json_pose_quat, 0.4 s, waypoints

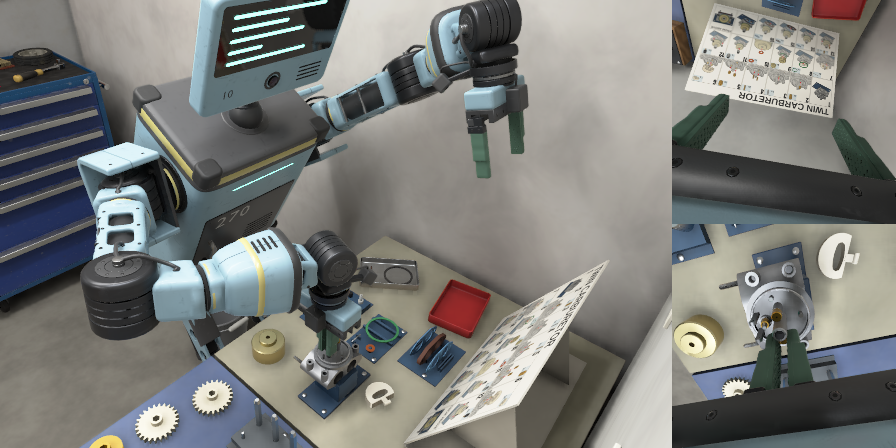R 485 -134 128, 0 0 -100, 100 0 0, 9. L 621 125 473, 32 0 -95, 0 100 0, 110. Base. Camera 894 -598 833, -54 62 -57, 74 67 3
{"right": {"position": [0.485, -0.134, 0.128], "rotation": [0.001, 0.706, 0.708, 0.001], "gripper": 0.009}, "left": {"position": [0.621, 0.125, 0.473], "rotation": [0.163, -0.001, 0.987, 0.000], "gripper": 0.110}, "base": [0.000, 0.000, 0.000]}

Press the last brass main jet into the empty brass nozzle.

{"right": {"rotation": [0.001, 0.706, 0.709, -0.001], "gripper": 0.023}, "left": {"position": [0.622, 0.126, 0.473]}}
